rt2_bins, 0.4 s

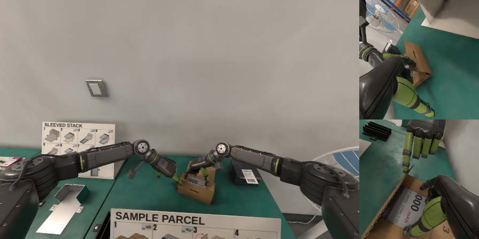R 490 -69 43, -25 11 -96, 31 95 3, 66, tips 17 -10 122, 16 99 126, 6 44 75, -10 40 66, -22 39 60. L 469 60 73, 15 -11 -98, 33 94 -6, 74, tips 15 12 123, 15 -111 121, 6 -43 74, -10 -40 66, -21 -39 60. Base. Camera 113 2 619, 86 2 -51, 2 -100 0

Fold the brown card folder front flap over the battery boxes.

0 128 128 128 128 128 128 119 128 128 128 128 128 128 128 128 128 128 128 128 128 128 128 131 127 117 128 128 128 65 128 128 128 128 132 131 128 128 128 128 128 128 128 128 128 128 128 128
